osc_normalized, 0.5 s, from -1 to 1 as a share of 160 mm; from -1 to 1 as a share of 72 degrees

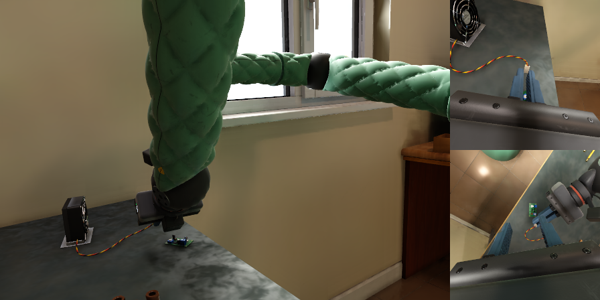R 801 -159 174, -27 35 -90, -6 92 38, 50. L 828 -75 47, 50 -65 -57, -80 -60 -1, 7. Camera 546 520 293, 23 -96 -17, -97 -22 -6

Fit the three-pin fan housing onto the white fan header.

[0.216, 0.228, -0.271, -0.124, 0.316, -0.559, 0.52, 0.002, 0.002, -0.001, 0.000, 0.000, 0.000, 0.99]
